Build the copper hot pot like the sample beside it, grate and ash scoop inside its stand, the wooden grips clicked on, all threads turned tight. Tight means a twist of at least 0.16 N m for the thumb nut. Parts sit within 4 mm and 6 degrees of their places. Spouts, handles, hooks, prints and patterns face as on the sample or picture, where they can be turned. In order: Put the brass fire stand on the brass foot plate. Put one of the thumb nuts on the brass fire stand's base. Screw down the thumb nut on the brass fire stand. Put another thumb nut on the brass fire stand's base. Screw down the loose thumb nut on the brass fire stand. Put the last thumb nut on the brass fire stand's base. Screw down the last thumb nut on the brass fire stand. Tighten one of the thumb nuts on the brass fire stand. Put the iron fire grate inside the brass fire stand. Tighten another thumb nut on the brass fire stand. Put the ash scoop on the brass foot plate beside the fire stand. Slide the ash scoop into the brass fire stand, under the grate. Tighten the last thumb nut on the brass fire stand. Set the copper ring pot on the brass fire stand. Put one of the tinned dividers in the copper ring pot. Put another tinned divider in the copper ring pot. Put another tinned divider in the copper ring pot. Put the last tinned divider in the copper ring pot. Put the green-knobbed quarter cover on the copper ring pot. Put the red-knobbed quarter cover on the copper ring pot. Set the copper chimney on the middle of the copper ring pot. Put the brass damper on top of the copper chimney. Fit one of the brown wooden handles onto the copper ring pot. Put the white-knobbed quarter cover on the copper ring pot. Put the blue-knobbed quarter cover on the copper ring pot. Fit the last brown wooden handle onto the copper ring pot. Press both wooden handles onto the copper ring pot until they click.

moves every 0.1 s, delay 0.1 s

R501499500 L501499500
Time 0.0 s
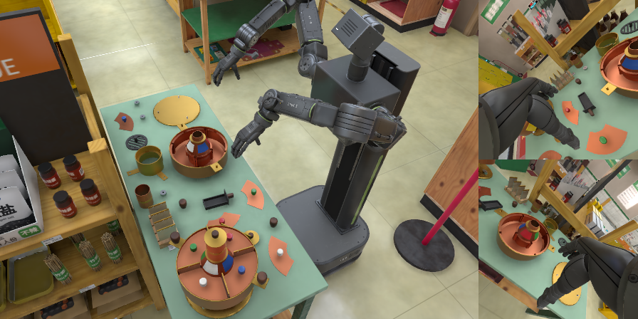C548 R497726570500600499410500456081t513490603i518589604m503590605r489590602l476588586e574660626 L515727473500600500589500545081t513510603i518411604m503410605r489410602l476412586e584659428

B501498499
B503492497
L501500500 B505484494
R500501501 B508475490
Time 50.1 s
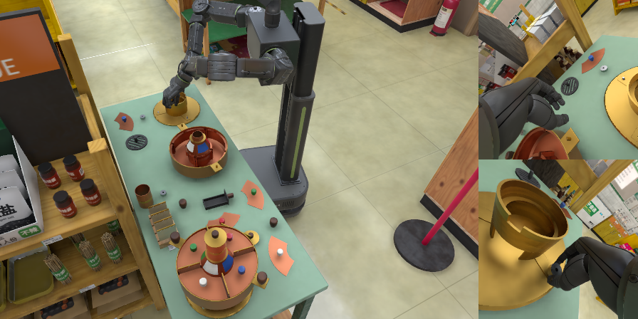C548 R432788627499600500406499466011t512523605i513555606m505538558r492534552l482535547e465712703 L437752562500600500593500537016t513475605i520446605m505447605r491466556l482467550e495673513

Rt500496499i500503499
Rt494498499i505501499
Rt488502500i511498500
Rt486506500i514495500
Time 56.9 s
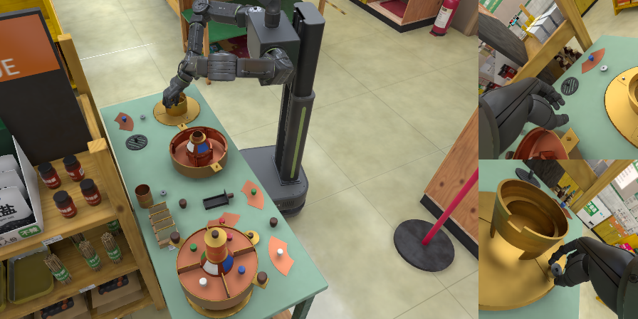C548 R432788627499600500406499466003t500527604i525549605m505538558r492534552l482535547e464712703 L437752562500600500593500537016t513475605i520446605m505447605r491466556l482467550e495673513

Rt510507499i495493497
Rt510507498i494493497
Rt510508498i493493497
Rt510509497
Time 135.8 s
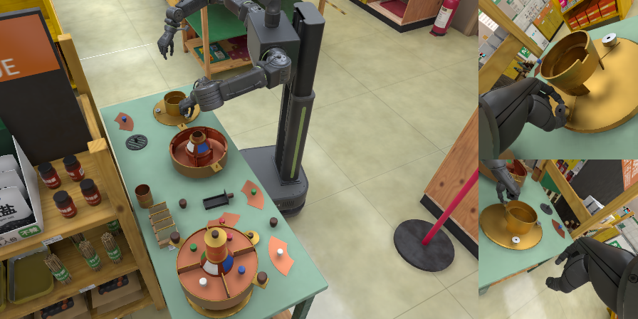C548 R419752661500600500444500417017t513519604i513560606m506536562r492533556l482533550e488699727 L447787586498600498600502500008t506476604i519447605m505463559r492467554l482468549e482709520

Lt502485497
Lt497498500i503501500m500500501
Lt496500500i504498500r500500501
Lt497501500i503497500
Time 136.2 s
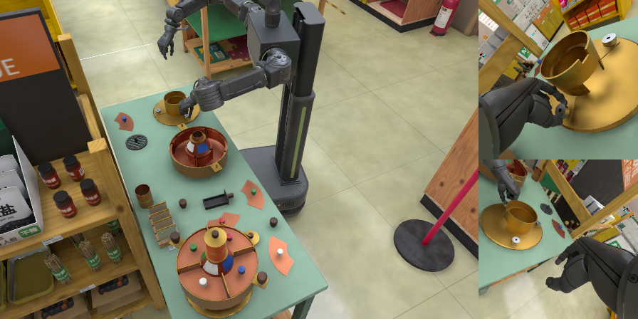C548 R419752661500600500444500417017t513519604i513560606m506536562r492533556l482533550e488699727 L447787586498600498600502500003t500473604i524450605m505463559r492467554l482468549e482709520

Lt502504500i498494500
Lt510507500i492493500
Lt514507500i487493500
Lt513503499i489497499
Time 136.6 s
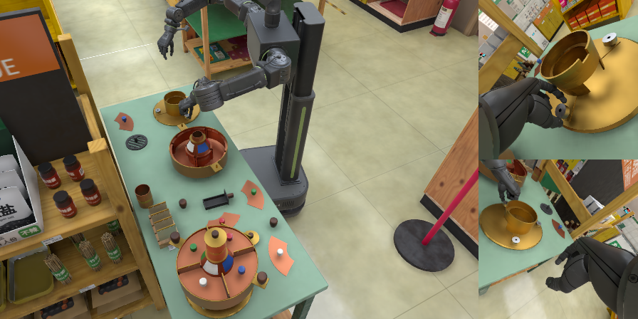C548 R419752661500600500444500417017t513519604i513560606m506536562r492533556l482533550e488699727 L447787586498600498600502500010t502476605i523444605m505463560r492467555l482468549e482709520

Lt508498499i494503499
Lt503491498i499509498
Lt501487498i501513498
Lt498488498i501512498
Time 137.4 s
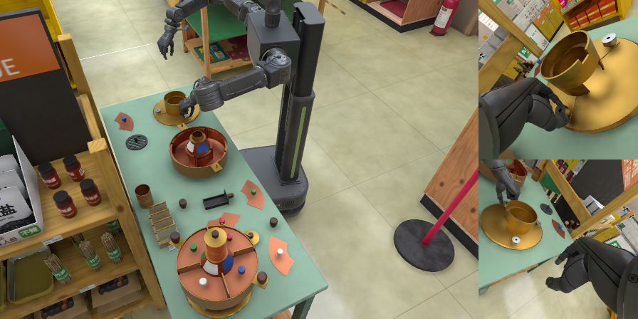C548 R419752661500600500444500417017t513519604i513560606m506536562r492533556l482533550e488699727 L447787586498600498600502500010t512477604i514445605m506463560r492467555l482468549e482709520

Lt497486497i504513496
Lt498485497
Lt499485498i501513497
Lt501485498
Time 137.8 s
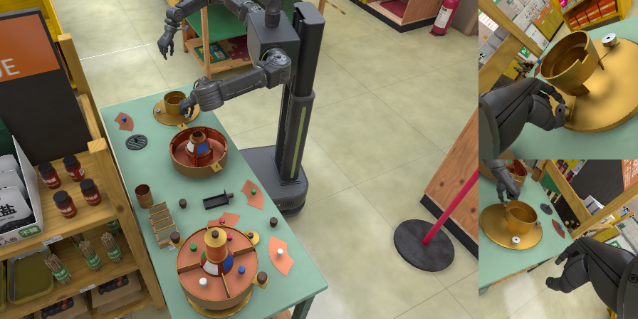C548 R419752661500600500444500417017t513519604i513560606m506536562r492533556l482533550e488699727 L447787586498600498600502500007t505475604i521447605m506463560r492467555l482468549e482709520

Lt497496500i503502500
Lt496499500i504499500
Lt496500499i504497499
Lt499502499i500495500
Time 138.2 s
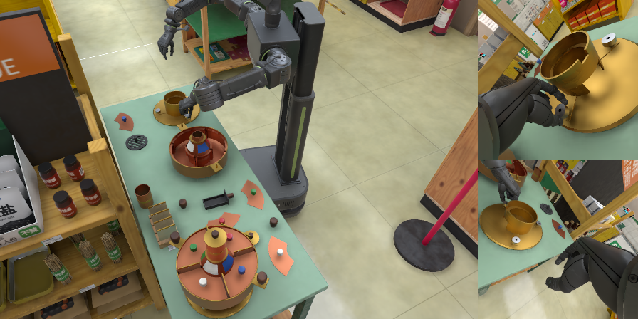C548 R419752661500600500444500417017t513519604i513560606m506536562r492533556l482533550e488699727 L447787586498600498600502500004t500473605i526450605m506463560r492467555l482468549e482709520

Lt506506499i494493500
L501500500t512507500i488493500
Lt514506500i487495500
Lt510500500i492500500
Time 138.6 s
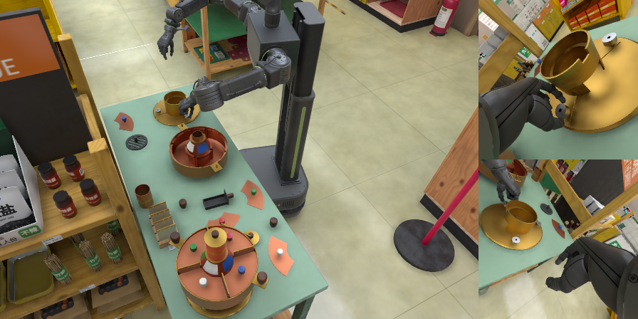C548 R419752661500600500444500417017t513519604i513560606m506536562r492533556l482533550e488699727 L447787586498600498600502500012t505478604i521442605m506463560r492467555l482468549e482709520

Lt505494499i497507499
Lt501488498i500513498
Lt500487497i501513497
Lt498489497
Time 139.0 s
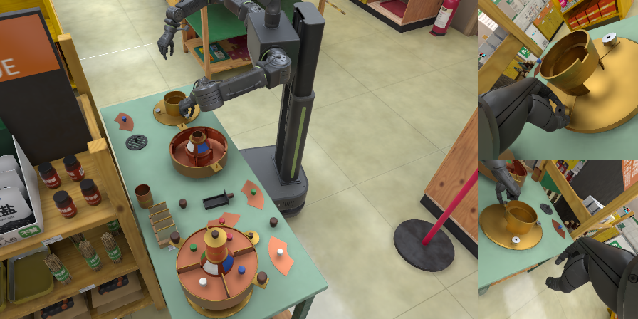C548 R419752661500600500444500417017t513519604i513560606m506536562r492533556l482533550e488699727 L447787586498600498600502500011t514477604i512444605m506463560r492467555l482468549e482709520

Lt497489497i503512497
Lt497488497i504512497
Lt496487497
Li504513496
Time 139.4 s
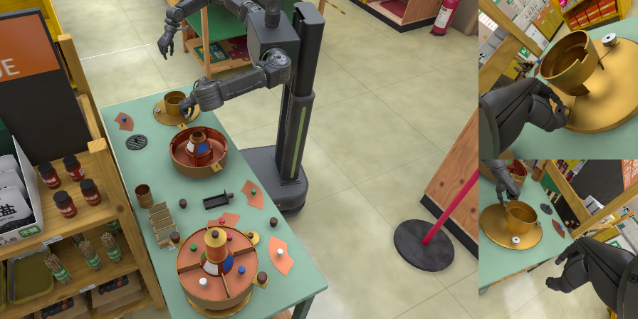C548 R419752661500600500444500417017t513519604i513560606m506536562r492533556l482533550e488699727 L447787586498600498600502500010t510476604i515445605m506463560r492467555l482468549e482709520

Lt498486498
Lt499485498i502513497
Lt501485498i500513497
hold
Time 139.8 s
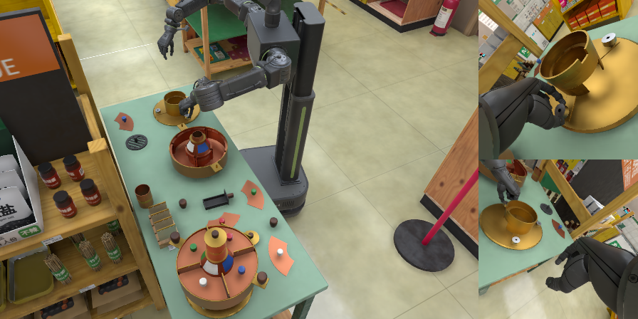C548 R419752661500600500444500417017t513519604i513560606m506536562r492533556l482533550e488699727 L447787586498600498600502500005t503474604i522449605m506463560r492467555l482468549e482709520

Lt497498500i504500500
Lt496501500i505497500
Lt498502500i503496500
Lt503505500i497494500
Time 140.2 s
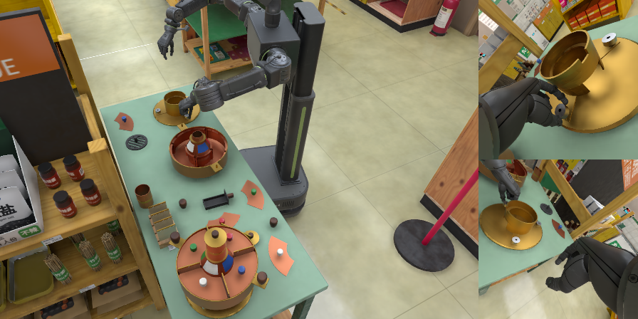C548 R419752661500600500444500417017t513519604i513560606m506536562r492533556l482533550e488699727 L447787586498600498600502500005t498473604i527448605m506463560r492467555l482468549e482709520

Lt510507500i490493500
Lt514506500i486494500
Lt512502499i490498500
Lt507496499i495504499
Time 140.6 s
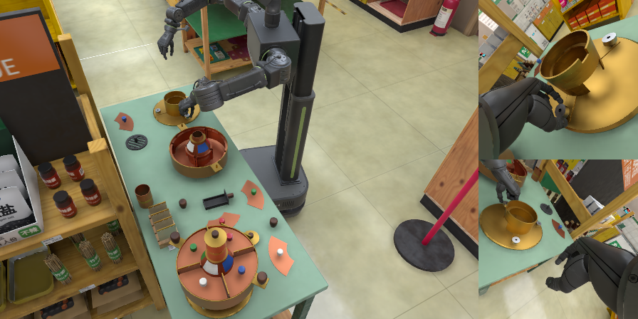C548 R419752661500600500444500417017t513519604i513560606m506536562r492533556l482533550e488699727 L447787586498600498600502500015t512479604i514441605m506463560r492467555l482468549e482709520

Lt502490498i499510498
Lt500488497i501513497
Lt498489498
Li502511497
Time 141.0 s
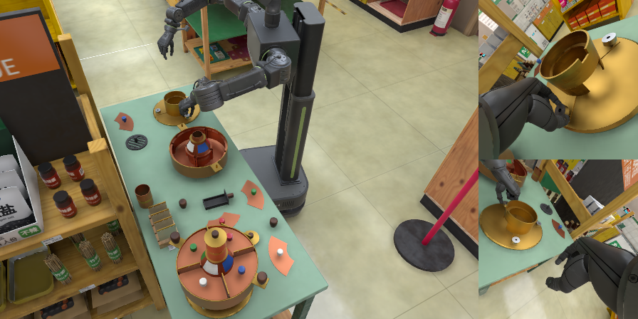C548 R419752661500600500444500417017t513519604i513560606m506536562r492533556l482533550e488699727 L447787586498600498600502500010t513476604i513445605m506463560r492467555l482468549e482709520

Lt497489497i503511497
Lt497488497i504511497
Lt496487497i504512497
Lt497486497i504512497
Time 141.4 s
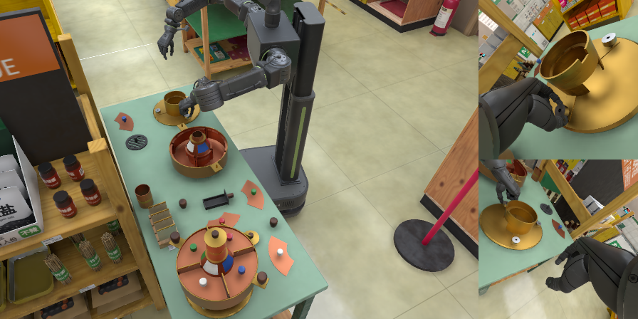C548 R419752661500600500444500417017t513519604i513560606m506536562r492533556l482533550e488699727 L447787586498600498600502500009t509476604i516445605m506463560r492467555l482468549e482709520

Lt499485498i503513497
Lt500485498
Lt502485498i499512497
Lt497497499i502501500
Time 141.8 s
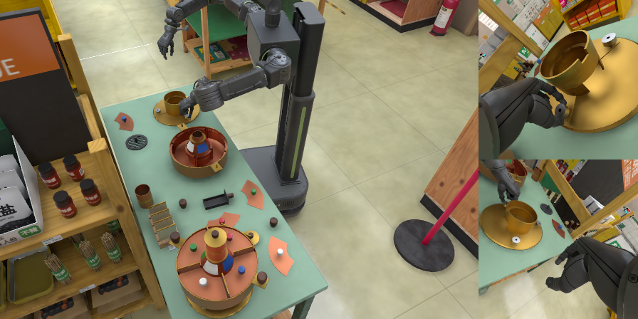C548 R419752661500600500444500417017t513519604i513560606m506536562r492533556l482533550e488699727 L447787586498600498600502500004t502473605i523450605m506463560r492467555l482468549e482709520

Lt496500500i504498500
Lt497501500i504497500
Lt501503500i500495500
Lt508506500i493493500
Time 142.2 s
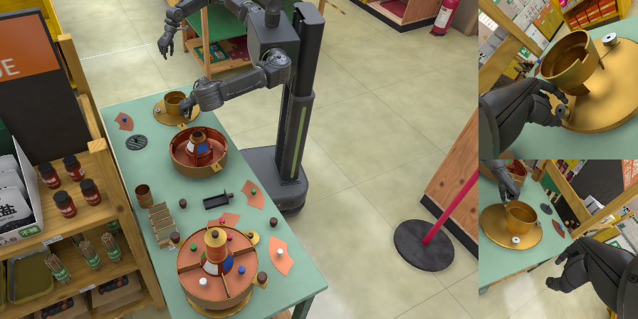C548 R419752661500600500444500417017t513519604i513560606m506536562r492533556l482533550e488699727 L447787586498600498600502500005t498473605i527448605m506463560r492467555l482468549e482709520

Lt513507500i487493500
Lt514505500i488495500
Lt509499499i493501500
Lt504492498i498508499
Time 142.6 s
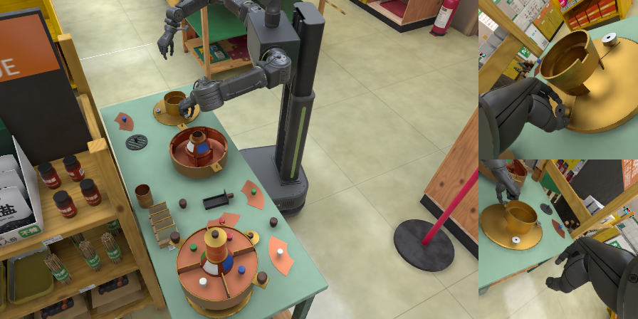C548 R419752661500600500444500417017t513519604i513560606m506536562r492533556l482533550e488699727 L447787586498600498600502500016t512480605i514440605m506463560r492467555l482468549e482709520

Lt501488497i501513497
Lt498488497i502512497
hold
Lt497489497i502511497
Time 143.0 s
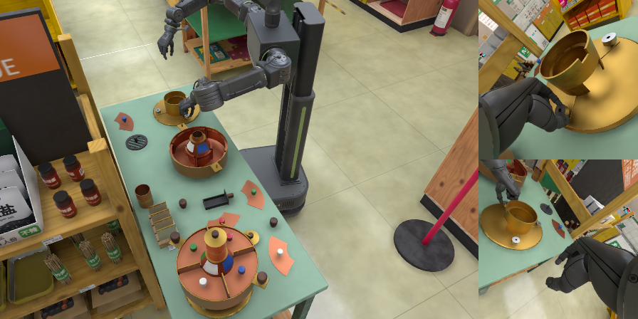C548 R419752661500600500444500417017t513519604i513560606m506536562r492533556l482533550e488699727 L447787586498600498600502500010t513477604i513445605m506463560r492467555l482468549e482709520

Lt498488497i503511497
Lt497487497i504511497
Lt497486498i504512497
Lt498485498i503512497
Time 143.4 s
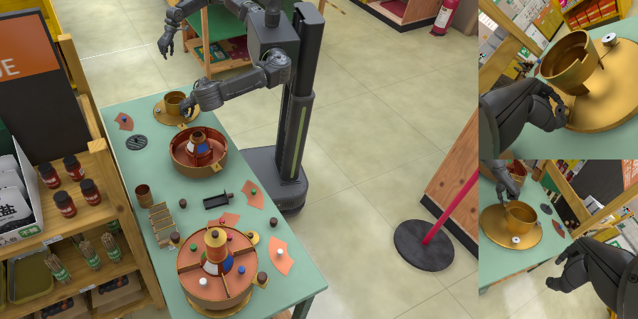C548 R419752661500600500444500417017t513519604i513560606m506536562r492533556l482533550e488699727 L447787586498600498600502500009t508476604i518446605m506463560r492467555l482468549e482709520

Lt499485498i501513497
Lt501485498
Lt497496500i502502500
Lt497498500i504499500
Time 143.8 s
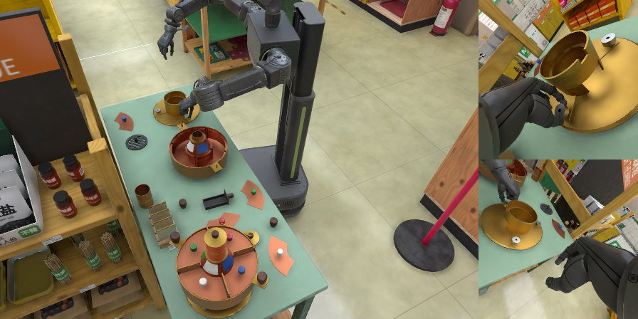C548 R419752661500600500444499417017t513519604i513560606m506536562r492533556l482533550e488699727 L447787587498600498600502500004t501473605i523450605m506463560r492467555l482468549e482709520

Lt496500499i504497500
Lt499501499i502496500
Lt505505500i496493500
Lt511507500i489493500
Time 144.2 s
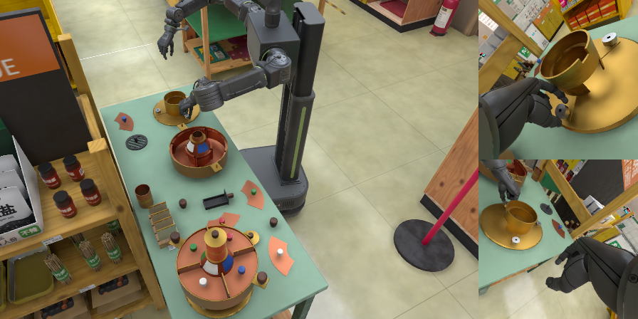C548 R419752660500600500444500417017t513519604i513560606m506536562r492533556l482533550e488699727 L447787586498600498600502500006t498474604i527447605m506463560r492467555l482468549e482709520

Lt514506500i486494500
Lt511501499i490499499
Lt506495499i496506499
Lt502489498i500511498
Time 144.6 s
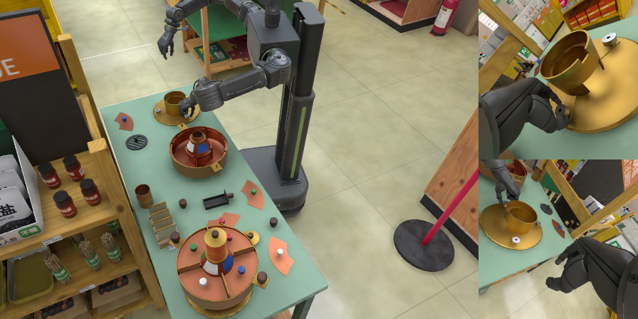C548 R419752661500600500444500417017t513519604i513560606m506536562r492533556l482533550e488699727 L447787586498600498600502500014t513479604i513441605m506463560r492467555l482468549e482709520

Lt501487498i502513498
Lt498488498
hold
Lt497488497i503512497
